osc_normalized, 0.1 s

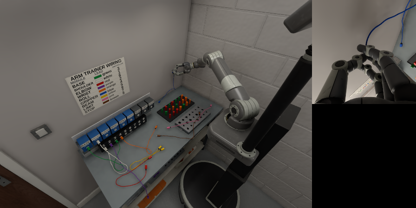R 829 -293 308, 75 49 -44, -61 26 -75, 0, tips 0 -3 172, 30 -10 171, 0 16 181, -30 -10 171. Base. Camera -53 759 1084, 56 -49 -67, -68 -74 -2

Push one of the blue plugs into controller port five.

[0.003, -0.020, 0.120, 0.019, -0.013, -0.059, 1.00, 0.000, 0.000, 0.000, 0.000, 0.000, 0.000, 0.000, 0.000, 0.000, 0.000, 0.000, 0.000, 0.000, 0.000, 0.000]
